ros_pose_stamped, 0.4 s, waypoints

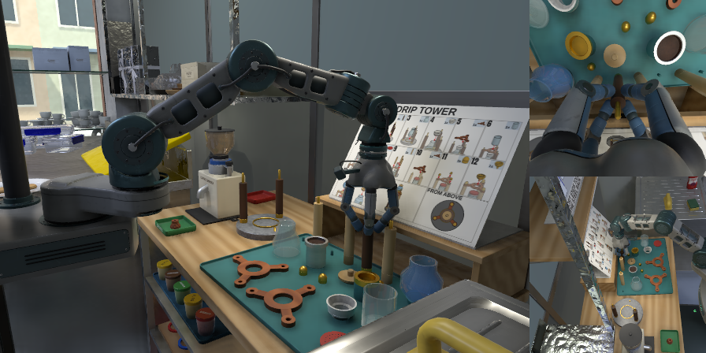R 639 -287 887, 0 0 -100, 71 71 0, 21, tips 0 -19 158, 20 0 158, 0 21 158, -20 0 158. Base. Camera 19 -871 1192, 49 84 -23, 86 -50 0
pose: {position: {x: 0.6391, y: -0.2865, z: 0.8866}, orientation: {x: -0.382, y: -0.924, z: 0.000, w: 0.001}}
gripper: {position: 0.0214}
thumb: {thumb_x: 0.0000, thumb_y: -0.0193, thumb_z: 0.1584}
index: {index_x: 0.0204, index_y: 0.0000, index_z: 0.1579}
middle: {middle_x: 0.0000, middle_y: 0.0211, middle_z: 0.1582}
ring: {ring_x: -0.0205, ring_y: 0.0000, ring_z: 0.1582}
base: {forward: 0.0000, left: 0.0000, turn_left: 0.000}

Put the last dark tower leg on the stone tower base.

pose: {position: {x: 0.6435, y: -0.2868, z: 0.8866}, orientation: {x: -0.382, y: -0.924, z: 0.000, w: 0.001}}
gripper: {position: 0.0055}
thumb: {thumb_x: 0.0000, thumb_y: -0.0151, thumb_z: 0.1547}
index: {index_x: 0.0116, index_y: 0.0000, index_z: 0.1529}
middle: {middle_x: 0.0000, middle_y: 0.0113, middle_z: 0.1532}
ring: {ring_x: -0.0116, ring_y: 0.0000, ring_z: 0.1532}
base: {forward: 0.0001, left: 0.0000, turn_left: 0.000}
